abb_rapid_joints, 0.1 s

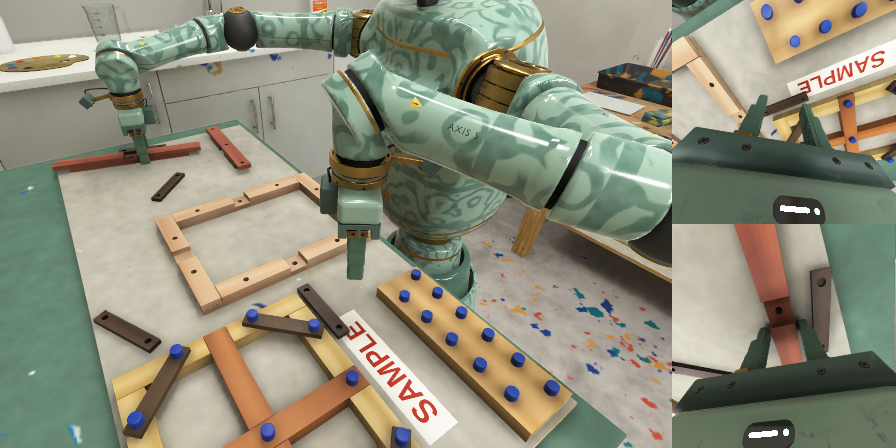R joints 105 29 -104 52 -110 98 -7, 661 -287 22, 1 0 -100, -2 -100 0, 41. L joints 115 77 -91 131 140 -119 72, 382 321 110, 0 0 -100, 40 92 0, 46. Torso joints 241. Base. Camera 555 671 454, -31 -74 -60, -93 37 1
T_ROB_R: MoveAbsJ [105.4,28.6,-104.4,51.7,-109.8,97.7,-6.8], vmax, fine, tool0;
T_ROB_R: g_MoveTo 41.1;
T_ROB_L: MoveAbsJ [114.9,76.6,-91.0,131.2,140.0,-119.1,72.2], vmax, fine, tool0;
T_ROB_L: g_MoveTo 45.7;
Set_torso [240.6];
Set_base [0.0,0.0,0.0];

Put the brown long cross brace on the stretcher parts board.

T_ROB_R: MoveAbsJ [105.5,28.8,-104.4,51.8,-109.8,97.8,-6.8], vmax, fine, tool0;
T_ROB_R: g_MoveTo 1.1;
